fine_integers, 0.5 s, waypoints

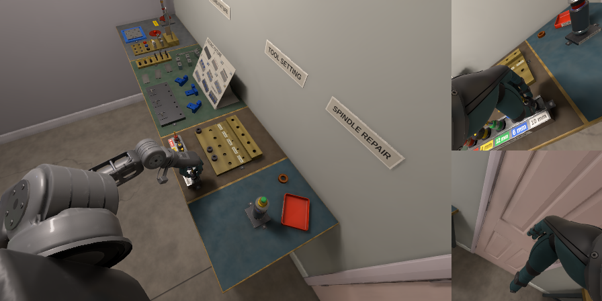R 344 -400 484, 0 0 -100, 100 0 0, 96, tips 15 -12 123, 21 106 124, 4 106 125, -13 107 122. L 246 458 66, 0 1 -100, -100 -2 0, 16, tips 16 -31 124, 24 -62 125, 5 -62 124, -10 -41 60. Base. Head 63 56. Camera 192 64 782, 25 50 -83, 89 -45 0
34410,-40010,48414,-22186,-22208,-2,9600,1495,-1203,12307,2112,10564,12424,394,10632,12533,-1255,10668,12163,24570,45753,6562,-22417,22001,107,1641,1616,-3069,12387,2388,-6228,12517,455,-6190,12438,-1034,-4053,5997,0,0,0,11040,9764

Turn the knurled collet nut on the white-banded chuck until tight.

34448,-40032,48470,-22194,-22219,4,9600,1492,-1200,12307,2112,10562,12425,393,10631,12533,-1256,10666,12164,24758,45753,6567,-7561,30488,24,152,1929,-6447,10881,2062,-4374,11832,555,-4690,11738,-1036,-4249,5545,-2,-4,-6,11033,9763
